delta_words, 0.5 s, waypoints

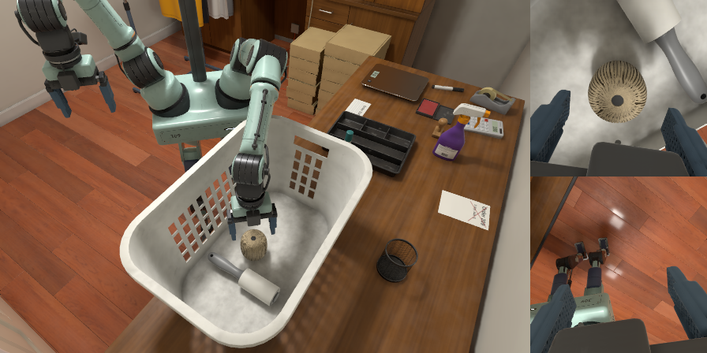R -425 482 652, 0 100 0, -98 0 -20, 94. L -33 751 474, 1 100 -8, -98 0 -18, 94. Camera 865, 0 75 67, 100 0 0

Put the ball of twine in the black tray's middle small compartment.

R right 0 L right 1 down 59
